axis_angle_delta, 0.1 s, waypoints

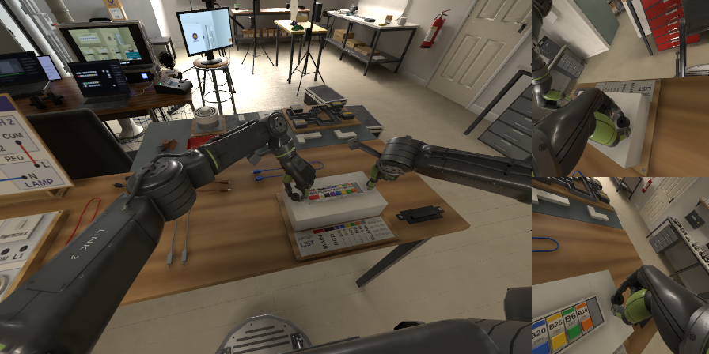R 455 -423 97, 0 0 -100, 68 -74 0, 10, tips 13 29 124, 16 63 126, 6 45 63, -10 43 56, -22 42 51. L 442 -163 98, 0 0 -100, 72 70 0, 10, tips 16 -29 124, 16 -63 126, 6 -45 62, -10 -42 56, -22 -42 50. Camera 103 -17 563, 68 -11 -73, -16 -99 0

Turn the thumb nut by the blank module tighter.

right position: 0.0 0.0 0.0; rotation: -0.05 0.56 -0.83 1.1; gripper: 0.0; thumb: 0.8 2.6 -0.9; index: 0.4 -2.5 -1.1; middle: 0.0 0.0 0.0; ring: 0.0 -0.1 0.0; little: 0.0 0.0 0.0
left position: 0.1 0.0 0.1; rotation: 0.22 -0.54 -0.81 0.7; gripper: 0.0; thumb: 0.2 -2.6 -1.0; index: 0.4 2.6 -1.1; middle: 0.0 0.0 0.1; ring: 0.0 0.0 0.0; little: 0.1 0.1 0.1
